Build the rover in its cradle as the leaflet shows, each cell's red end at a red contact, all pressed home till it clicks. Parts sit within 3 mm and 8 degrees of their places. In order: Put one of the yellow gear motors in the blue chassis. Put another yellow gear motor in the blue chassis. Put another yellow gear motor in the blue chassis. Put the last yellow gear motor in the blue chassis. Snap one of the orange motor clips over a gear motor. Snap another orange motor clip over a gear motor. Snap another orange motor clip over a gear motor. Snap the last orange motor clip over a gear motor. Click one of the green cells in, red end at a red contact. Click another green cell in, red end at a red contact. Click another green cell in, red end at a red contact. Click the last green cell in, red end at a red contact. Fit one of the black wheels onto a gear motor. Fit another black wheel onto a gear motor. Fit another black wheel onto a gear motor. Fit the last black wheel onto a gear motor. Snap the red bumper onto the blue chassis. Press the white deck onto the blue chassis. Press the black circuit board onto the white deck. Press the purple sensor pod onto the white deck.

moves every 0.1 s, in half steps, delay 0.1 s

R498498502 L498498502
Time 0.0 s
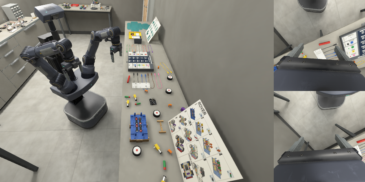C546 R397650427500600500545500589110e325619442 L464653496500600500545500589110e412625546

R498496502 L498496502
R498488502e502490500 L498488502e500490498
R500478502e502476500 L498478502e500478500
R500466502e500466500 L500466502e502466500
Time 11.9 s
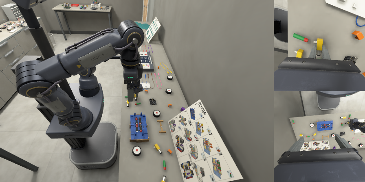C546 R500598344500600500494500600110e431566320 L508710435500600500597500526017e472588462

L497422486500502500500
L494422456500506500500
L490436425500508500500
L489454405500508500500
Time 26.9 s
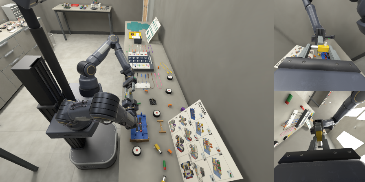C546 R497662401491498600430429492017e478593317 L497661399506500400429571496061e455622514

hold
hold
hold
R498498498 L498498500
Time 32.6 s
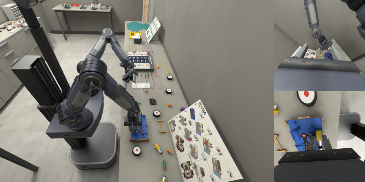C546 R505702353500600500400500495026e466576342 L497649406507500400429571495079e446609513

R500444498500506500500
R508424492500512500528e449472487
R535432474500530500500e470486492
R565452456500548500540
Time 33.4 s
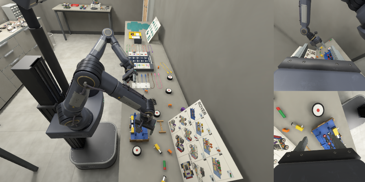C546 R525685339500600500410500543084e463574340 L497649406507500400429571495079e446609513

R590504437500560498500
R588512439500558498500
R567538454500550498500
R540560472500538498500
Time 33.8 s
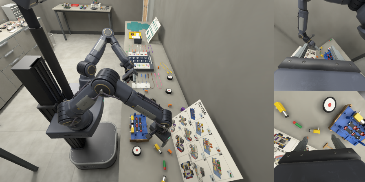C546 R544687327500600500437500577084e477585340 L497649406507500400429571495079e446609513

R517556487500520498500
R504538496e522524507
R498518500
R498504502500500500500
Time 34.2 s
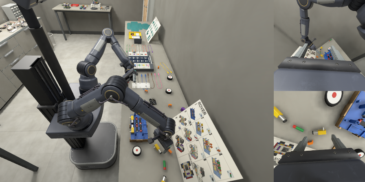C546 R547697324500600500447500585084e485593340 L497649406507500400429571495079e446609513

R498498500
hold
R498502500
R500512500
R500528498
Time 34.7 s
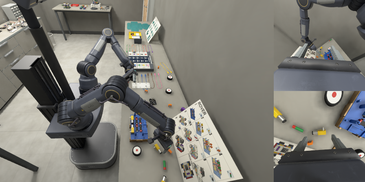C546 R547698324500600500448500585084e485594341 L497649406507500400429571495079e446609513

R500548498500502500500
R498564498
R498558498
R500538500
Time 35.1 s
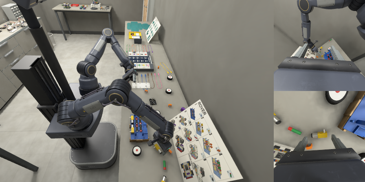C546 R548708324500600500448500586084e489599340 L497649406507500400429571495079e446609513

R500516500
R498504500
hold
R498498500500500500460
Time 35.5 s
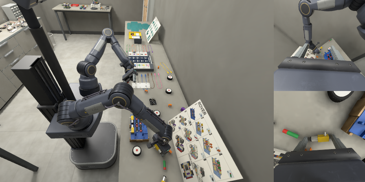C546 R548713324500600500448500586084e491602340 L497649406507500400429571495079e446609513

R498498500500500500460
R498500498500500500460
R498500498500500500460
R498498500500500500460
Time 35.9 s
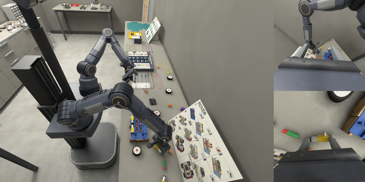C546 R548713324500600500448500586062e491602340 L497649406507500400429571495079e446609513

R498498500500500500490
R498498500500500498490
R498498500500500498490
hold
hold
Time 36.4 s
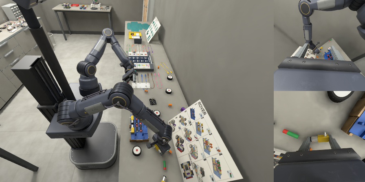C546 R548713324501600500448500586061e491602340 L497649406507500400429571495079e446609513

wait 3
R498486498 L496504508500500504497
R498470500500502500500 L493512518499500510500
R496446504504508500500 L493518526499500526500
R494430508508518502500 L492522528498502540500
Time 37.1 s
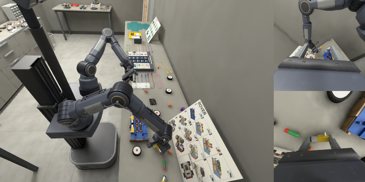C546 R548710324501600500449500586061e490600340 L496650407507500400427568495079e445609513

R489434515516536505500 L492524530497502552500
R485448525522552505500 L492524532497500558463
R476462535526558507500 L492524534497500560500
R472470540525558511500e484480499 L490524528497500558500
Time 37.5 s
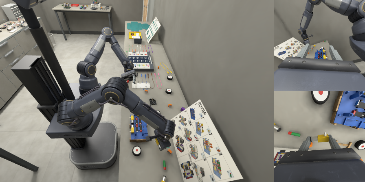C546 R546697328499599511472489595061e484593338 L495655414506500400407537494062e444607512

R469476544525558515500e486484503 L492524504497500548500
R469478546525558517500 L495520480498500534500
R467480546525556519500 L496512468499500518500
R467480544525554521500 L498502472
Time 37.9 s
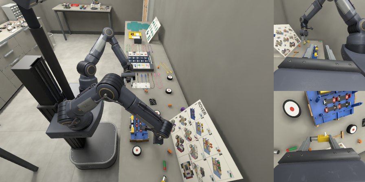C546 R540692337498596530516471594061e480589338 L494660416506500400400503494039e447607511

R467478544525552525500 L499498484
R467478546525554527500 L498498494
R467478546524552529500
R467478546524550531500
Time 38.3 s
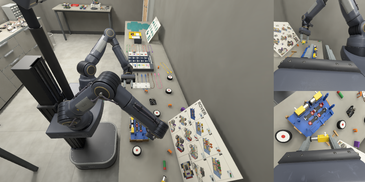C546 R533688347497588547557463573061e477585337 L494661412506500400400500494039e449608511

R467478544524548535500
R467478544524546537500e494494506
R466478544524544539500
R467478546524544541500
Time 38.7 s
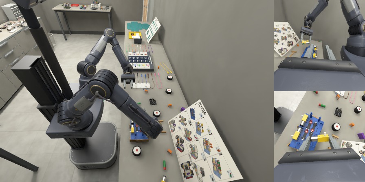C546 R526683357496577563587472541061e475583336 L494661412506500400400500494039e449608511

R467478544524542543500
R467476544524540545500
R467476544523538547500
R467476544523534547500
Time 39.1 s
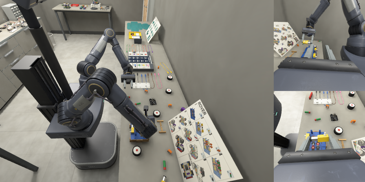C546 R520679366495564577600498508061e473582336 L494661412506500400400500494039e449608511

R468476542523532549500
R467476544523530553500
R468476542523528553500
R468476542523526555500e506504508
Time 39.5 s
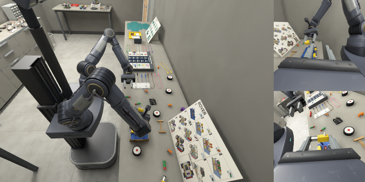C546 R514674375495550586594530488061e473581336 L494661412506500400400500494039e449608511

R468476542523522555500e507504510
R468476542523518557500e510506509
R468476540523516557500
R468476540521514557500
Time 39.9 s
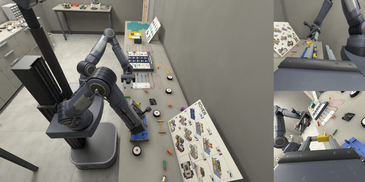C546 R506669385494530595566572481061e474582338 L494661412506500400400500494039e449608511

R466476540521512559500
R466474542523510561500
R470476538521508557500
R472478535519504549500
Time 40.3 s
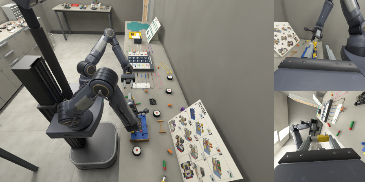C546 R500664394494512599527596490061e475584339 L494661412506500400400500494039e449608511

R474482529512502533500
R479488523507500518500e501500514
R487492511
hold
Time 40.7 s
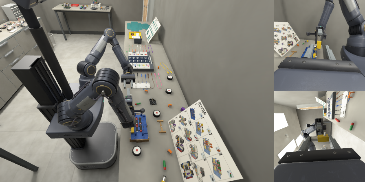C546 R495660401494501600501600499061e477585340 L494661412506500400400500494039e449608511

hold
hold
hold
L497500488
L495500476500498500500
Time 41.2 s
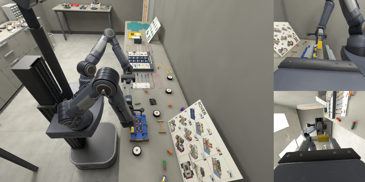C546 R494660401494500600500600500061e477585341 L494661412506500400400500494039e449608511

L496500462500498498500e516520501
L499500452500498498500
L500500456
L500498468500500500460
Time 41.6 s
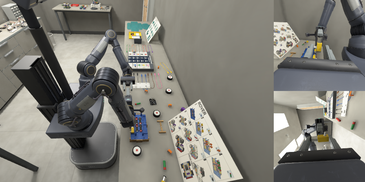C546 R494660401494500600500600500061e476585341 L494661406507500400400501493039e452611511

L499498486
hold
hold
hold
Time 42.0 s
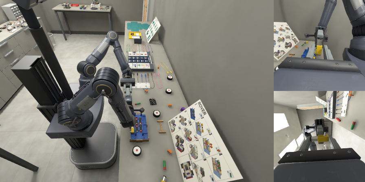C546 R494660401494500600500600500061e476585341 L494661401507499400400501493029e455613510

L498500498
R498500500500500500518
hold
R498498500
hold
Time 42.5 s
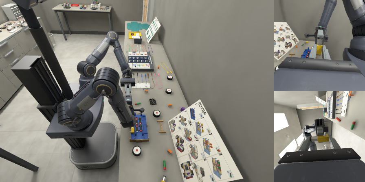C546 R494660401494500600500600500061e477585341 L494661401508499400400501492017e455613510

hold
hold
R498500498 L498498502
R499500488 L497498510
R500498472 L497498524
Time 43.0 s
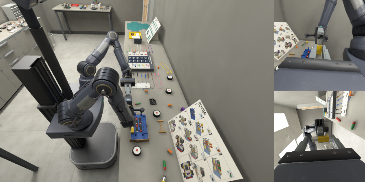C546 R494660401494500600500600500079e476585341 L494661401508499400400501492017e455613510

R501500450494500492500 L499502546508498500500
R500504436485500479500 L505508556518500501500
R496506436474496465500 L521518517536500502500
R493510444466494456500 L540526466552502503500
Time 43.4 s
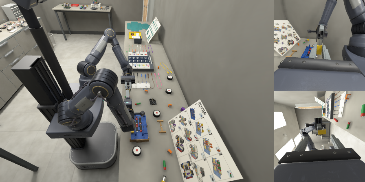C546 R495661392494506600507600495079e474583336 L494662410508506400400501492017e449606510

R491512447465490452500 L547530439560502503500
R487510449463486450500e436458492 L548530435562500503500
R485510451463482452500 L546526436562498503500e536434386
R483510451463480452500 L545524438562498501500e535446382
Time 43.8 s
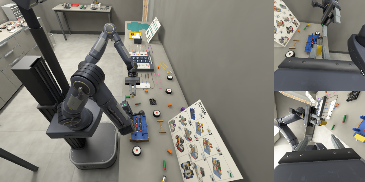C546 R493663381494533594541587472079e461574333 L504669400506545411400500494017e456591492

R483510451462478456500 L543522440560500501500e533460380
R483510453464476460500 L541520442558500503500e530468363
R483510451464472462500 L541522444558500503500e525476347
R483510449462468462500 L539522444560500503500e521492339
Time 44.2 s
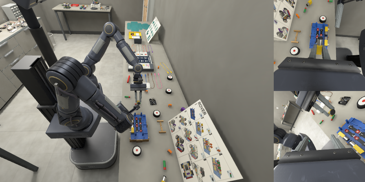C546 R490665370495559581571558462079e447568330 L514674387504579439400501494017e463582465

R481508449460464464500 L539524444562500503500
R481508449462464468500 L537530450562500503500
R481508447462462470500 L530546462554500503500
R481506447462458472500 L517558479544500502500
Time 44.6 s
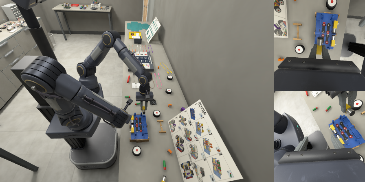C546 R487667359496580560592527471079e433565324 L523679376502598478400500495017e468584431

R481506449461456476500 L504552494526500501500
R481506449459454478500 L498538500
R481504449459454482500 L498518502
R481502445459454486500 L496508502
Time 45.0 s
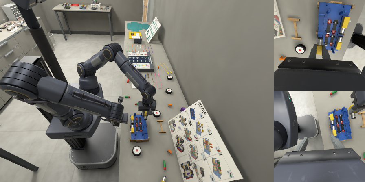C546 R483669347498594535600503498079e423566317 L526690373501600500400501495017e471593416

R481502445461456490500
R483502451466460494500
R486502461474470497500
R486502469484484499500
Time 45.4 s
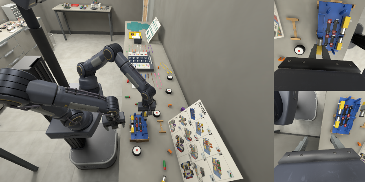C546 R480670336500600507595498530079e417568312 L526691373500600500400500495017e472593415

R491500481494492500500
R494498494498498500500
hold
hold
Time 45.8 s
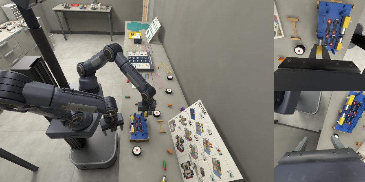C546 R478670331500600500593500538079e416569311 L526691373500600500400500495017e472593416

hold
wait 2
R498498504 L500496504
hold
R498498504
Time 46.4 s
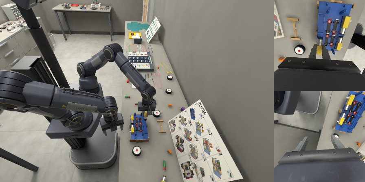C546 R478670332500600500593500537079e416568311 L526691373500600500400500495017e472593416

hold
hold
L498506502
L498516502
L498526502498498500500
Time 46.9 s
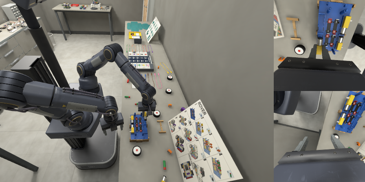C546 R478670332500600500593500537079e416568311 L526692373500600500400500495017e472594416

L498532500496498500500
L498528500496500500500
L498520500496500500500
L498514500
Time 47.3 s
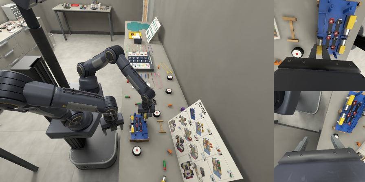C546 R478670332500600500593500537079e416568311 L526698373500600497400500495017e474596415

L496512502
L496508504
L494504508
L496504506502500500500
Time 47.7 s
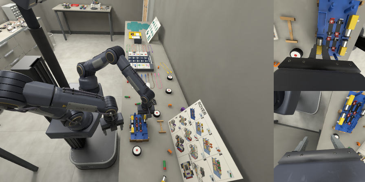C546 R478670332500600500593500537079e416568311 L526700373500600497400500494017e475597415

L498506504504500500500
L498510500504500500500
L498514500504500500500
L498526500
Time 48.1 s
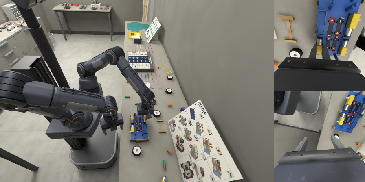C546 R478670332500600500593500537079e416568311 L525701374500600499400500494017e475598414

L498534502
L498530502
L498530502
hold
hold
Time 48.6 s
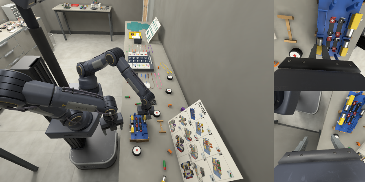C546 R478670332500600500593500537079e416568311 L526702373500600500400500494017e475599413

L498520502
L498508502
L498504502500500500500
R498498502 L498500502500500500510
L498500502500500500509
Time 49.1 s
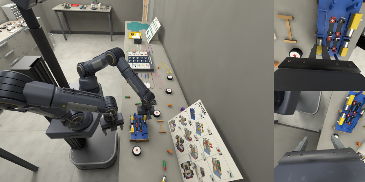C546 R478670332500600500593500537079e416569311 L526702373500600500400500494017e475599413

hold
hold
R500498500 L498496502
R508500494 L498484502
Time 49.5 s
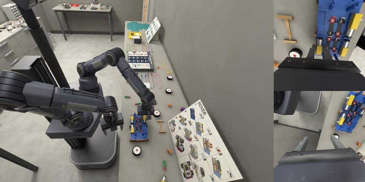C546 R478670332500600500593500537079e416569311 L525702373500600500400500494026e475599413

R521504485500504500491 L498468502
R542508468500512500500 L498442504
R561512453500520500480 L493422512500502500500
R575514444500528498500 L480422539500508500500
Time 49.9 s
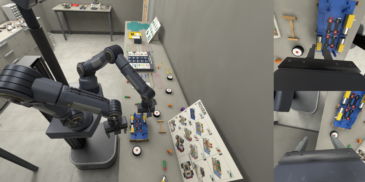C546 R485671327500600500595500532079e421567316 L525693374500600500400500494026e473595414

R586516437500530498475 L464436568500510500500e468438564
R588516435500530500500 L455456590500512500500
R588516435498530500491 L451472597500512500500
R584516437498530498500 L449480597500512500500
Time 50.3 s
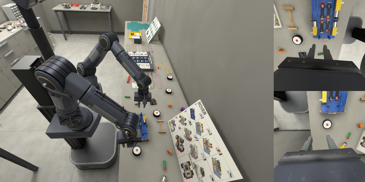C546 R503675313499600501599501511042e442566328 L518681389501600500400501502026e465582427

R586516435500532498500 L446480601500512502500
R588516435500532498500 L448478603502512502500
R588516437500532498500 L450480601502512500500
R584514439500530498500 L450480599500512500500
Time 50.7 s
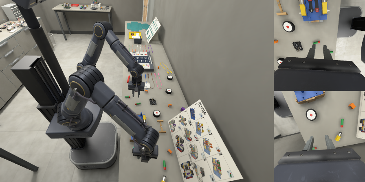C546 R522679299500600500599500488040e463575330 L507677410500600500401500511026e455573442

R586516435500530498500 L448480601500512502500
R586520437498532500500 L448478601502512502500
R581526440498530500500 L450480599502512500500
R561548455500526498500 L451480595500510500500
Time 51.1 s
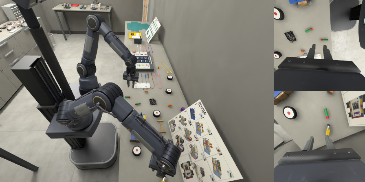C546 R541683285499600500594501465040e480590326 L497673431500600500402500520026e442568457

R538566472500520498500 L455482586500508500500
R517558487498512498500 L468486562502506502500
R504538496 L480492539
R498516502 L489496517
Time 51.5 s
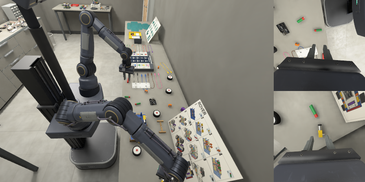C546 R548695280500600500589500454040e489605321 L489670446500600500403500525026e429566467

L496498506500500500500
R498498502
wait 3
R498498500
hold
